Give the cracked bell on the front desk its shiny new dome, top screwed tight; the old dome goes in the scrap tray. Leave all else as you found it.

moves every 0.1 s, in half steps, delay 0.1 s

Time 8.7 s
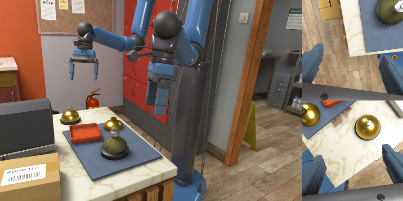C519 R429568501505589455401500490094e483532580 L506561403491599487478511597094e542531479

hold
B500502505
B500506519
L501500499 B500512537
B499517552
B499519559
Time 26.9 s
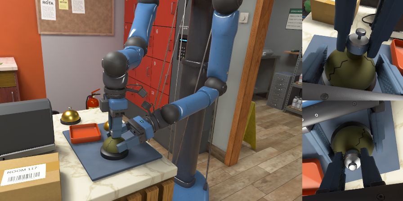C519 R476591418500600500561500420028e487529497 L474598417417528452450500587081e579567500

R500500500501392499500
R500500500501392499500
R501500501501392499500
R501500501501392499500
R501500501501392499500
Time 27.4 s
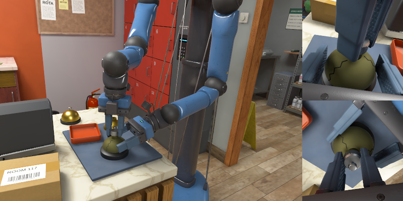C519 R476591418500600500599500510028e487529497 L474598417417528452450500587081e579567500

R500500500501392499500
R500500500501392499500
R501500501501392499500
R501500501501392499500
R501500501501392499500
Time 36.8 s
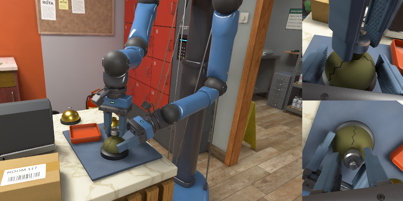C519 R476590418500600499404500529039e487530498 L474598417417528452450500587081e579567500

R499500501500516500500
R499500501500536500500
R500500500501564501500
R500500500501590501500
R500498500500602500500
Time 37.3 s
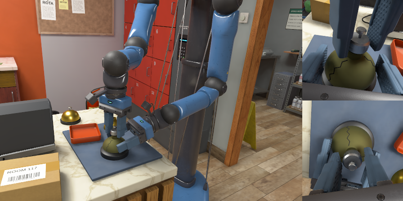C519 R476591418499600500427500569039e487529497 L474598417417528452450500587081e579567500

R500500500500606500500
R500500500500608500500
R501500501500608500500
R501500501500608500500
R500500500500608500500
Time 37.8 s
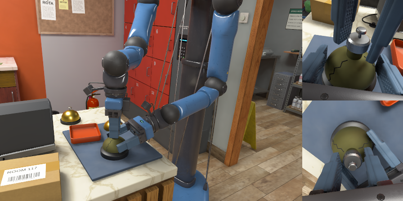C519 R476591418500600500520500598039e487529497 L474598417417528452450500587081e579567500

R500498500501606501500
R500498500501608501500
R500500500500608500500
R500500500500608500500
R500500500500608500500
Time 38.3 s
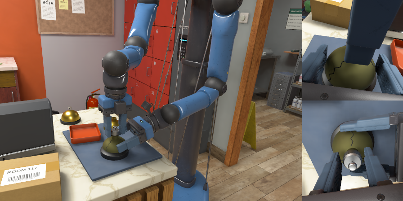C519 R476591418500600500594500534039e487529497 L474598417417528452450500587081e579567500

R500498500500608500500
R500498500500608500500
R501500501500608500500
R501500501500606500500
R500500500500606500500
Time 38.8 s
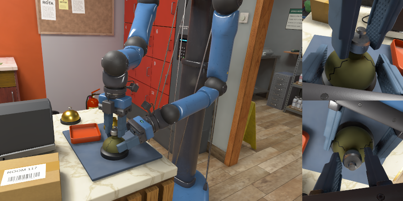C519 R476591418500600500578500437039e487529497 L474598417417528452450500587081e579567500

R500500500501608501500
R499500501501608501500
R500498500500608500500
R500500500500608500500
R500500500500608500500
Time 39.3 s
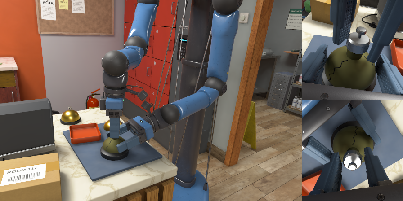C519 R476591418500600500487500401039e487529497 L474598417417528452450500587081e579567500

R500498500500608500500
R500500500500608500500
R500500500501606501500
R499500501501604501500
R500498500499596501500
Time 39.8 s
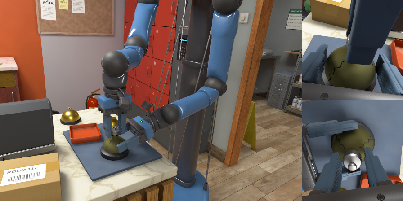C519 R476591418500600500409500459039e487529497 L474598417417528452450500587081e579567500

R501500501499572501500
R501500501500544500479
R500498500500522500500
hold
R500500500500488500500
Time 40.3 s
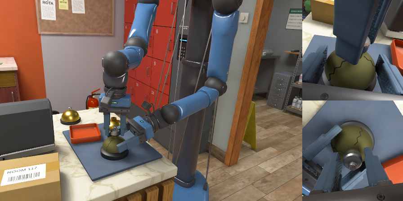C519 R476590418500600500400500497028e487530497 L474598417417528452450500587081e579567500

R500500500500466500500
R500500500500436500500
R500500500500412500500
R500500500500400500500
R500500500500394500500
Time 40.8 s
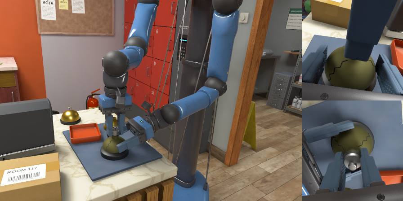C519 R476590418500600500422499437027e487530497 L474598417417528452450500587081e579567500

R500500500500392500500
R500500500501392499500
R500500500501392499500
R501500501499392499500
R501500501501392499500
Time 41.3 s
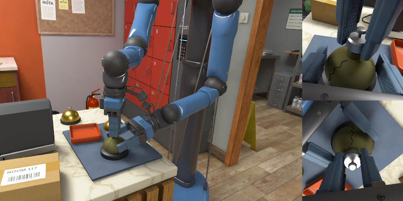C519 R476590418500600499513499401027e487530498 L474598417417528452450500587081e579567500

R500500500501392499500
R501500501501392499500
R501500501501392499500
R500500500501392499500
R500500500501392499500
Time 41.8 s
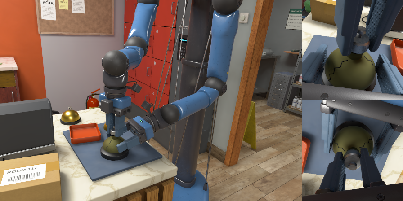C519 R476590418500600500592500460027e487529497 L474598417417528452450500587081e579567500

R500500500501394499500
R501500501501392499500
R501500501501392499500
R500500500501392499500
R500500500500392500500
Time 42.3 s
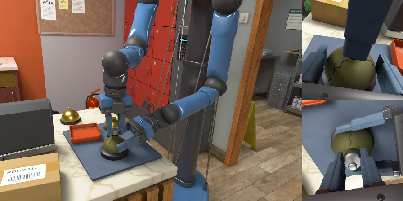C519 R476590418500600500582500557027e487529497 L474598417417528452450500587081e579567500

R500500500500392500500
R500500500501392499500
R500500500500392500500
R500500500500392500500
R500500500500392500500
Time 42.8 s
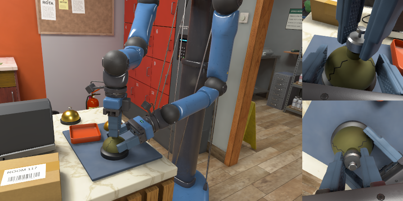C519 R476590418500600500494500600027e487529497 L474598417417528452450500587081e579567500

R500500500500392500500
R500500500500392500500
R500500500500394500500
R500500500500402500500
R500500500500426500500
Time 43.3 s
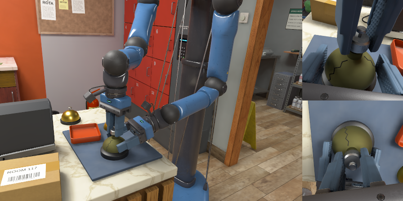C519 R476590418500600500413500550027e487530497 L474598417417528452450500587081e579567500

R500500500500452500500
R500498500500476500500
R500496500
R500494500
R500490500
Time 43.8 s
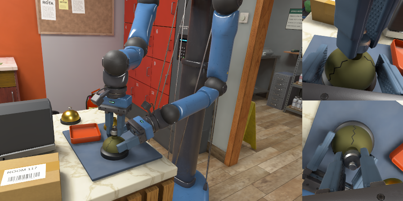C519 R476590418500600500404500529027e487530498 L474598417417528452450500587081e579567500

R500488500
hold
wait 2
R501492501
R501496501
R500500500
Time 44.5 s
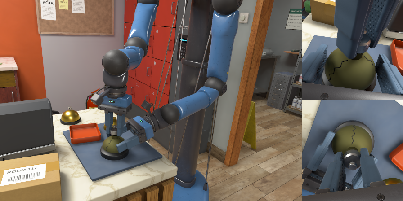C519 R476590418500600500404500529027e487530498 L474598417417528452450500587081e579567500

hold
R500500500500500500512
hold
hold
hold
hold
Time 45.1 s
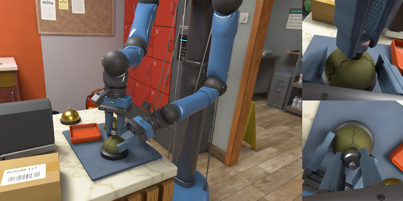C519 R476590418500600499404500529039e487529497 L474598417417528452450500587081e579567500

hold
R500502503500502500500
R500502503500516500500
R501500501500534500500
R500498500500564500500
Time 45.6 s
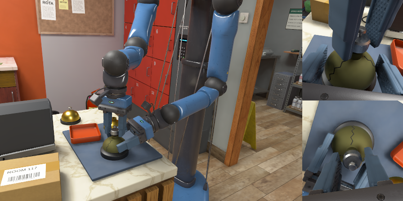C519 R476590418500600500409500541039e487530497 L474598417417528452450500587081e579567500

R500500500500588500500
R500500500500602500500
R500500500501606501500
R500498500501608501500
R501498501500608500500
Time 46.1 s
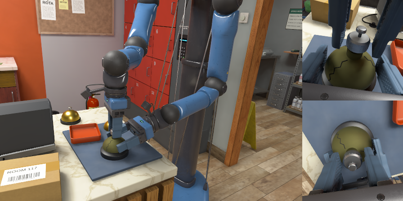C519 R476590418499600500479500598039e487529497 L474598417417528452450500587081e579567500

R501500501500608500500
R499500501500608500500
R500500500500606500500
R500500500500608500500
R500498500500608500500
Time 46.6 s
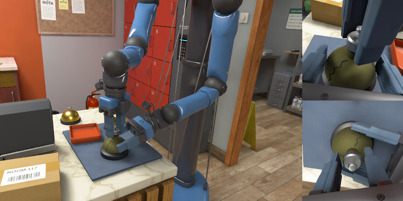C519 R476590418500600500573500569039e487529497 L474598417417528452450500587081e579567500

R500498500500608500500
R500500500501608501500
R500500500501608501500
R501500501500608500500
R501500501500608500500
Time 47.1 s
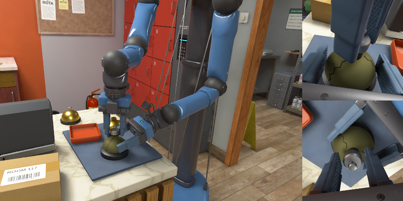C519 R476590418500600500596500473039e487529497 L474598417417528452450500587081e579567500

R500500500500608500500
R500498500500606500500
R500498500500608500500
R500500500500608500500
R500500500500608500500
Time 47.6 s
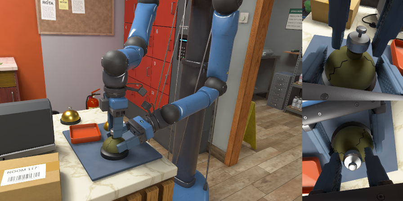C519 R476590418501600500527500404039e487529497 L474598417417528452450500587081e579567500

R500500500500608500500
R500500500501608501500
R500500500501608501500
R500498500499608501500
R500498500499606501500
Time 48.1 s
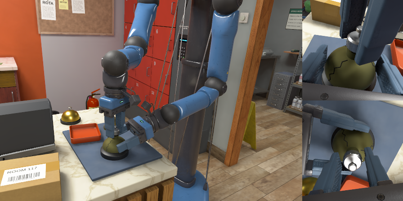C519 R476590418500600500432500427039e487529497 L474598417417528452450500587081e579567500

R501500501500604500500
R500500500500596500500
R500500500500572500500
R500498500500544500478
R500498500500522500500
